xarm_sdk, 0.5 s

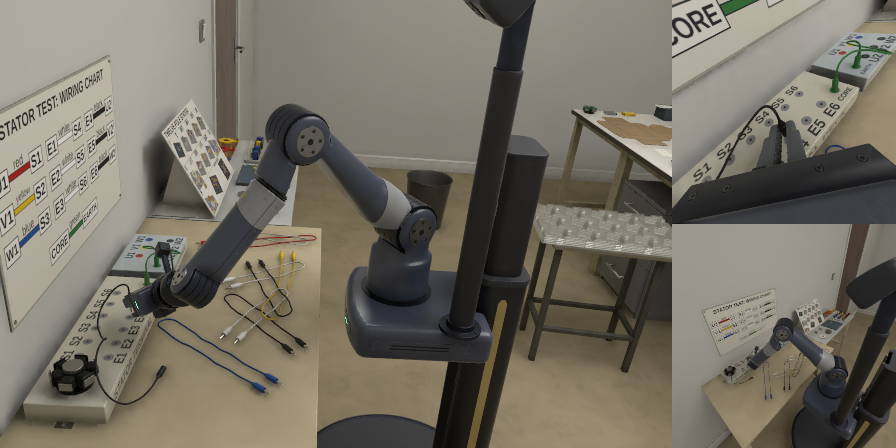R 632 139 88, 69 -51 -51, -59 -81 1, 10. Base. Camera 274 1225 794, -4 -91 -42, -100 2 7
arm.set_servo_cartesian([632.2, 138.6, 87.9, 179.3, -59.2, -35.7])
arm.set_gripper_position(78)
base.move(0.0, 0.0, 0.0)

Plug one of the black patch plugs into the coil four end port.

arm.set_servo_cartesian([635.6, 136.7, 80.9, 179.4, -59.3, -35.7])
arm.set_gripper_position(4)
base.move(0.1, 0.1, 0.0)
